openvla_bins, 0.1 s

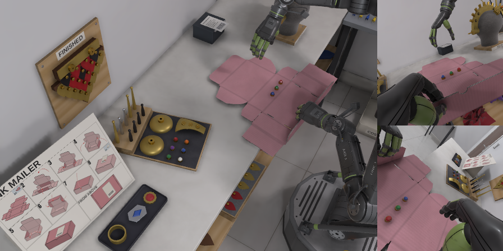R 321 -318 1694, -5 58 81, -57 66 -50, 89, tips 15 -5 124, 20 98 125, 4 99 125, -12 99 122, -28 99 105. L 463 -44 1593, 1 15 99, 71 70 -12, 0, tips 16 -44 121, 20 -56 125, 5 -56 124, -12 -53 121, -27 -54 109. Base. Camera 1262, 0 -63 -77

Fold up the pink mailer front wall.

128 128 128 128 128 128 236 128 128 128 128 128 128 128 128 128 128 128 128 128 128 128 123 128 128 128 128 128 0 128 128 128 128 128 128 128 128 128 128 128 128 128 128 128 128 128 128
